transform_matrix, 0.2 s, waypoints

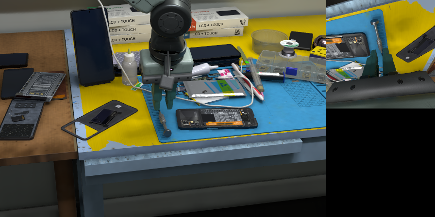R 609 -73 53, 1 28 -96, -100 2 0, 15. Camera 412 -1023 584, 18 85 -49, 98 -20 1
matrix: -0.014 -1.000 0.005 0.609 -0.960 0.015 0.280 -0.073 -0.280 -0.001 -0.960 0.053; gripper: 0.015

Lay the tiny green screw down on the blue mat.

matrix: -0.011 -1.000 0.001 0.609 -0.984 0.011 0.178 -0.032 -0.178 0.001 -0.984 0.046
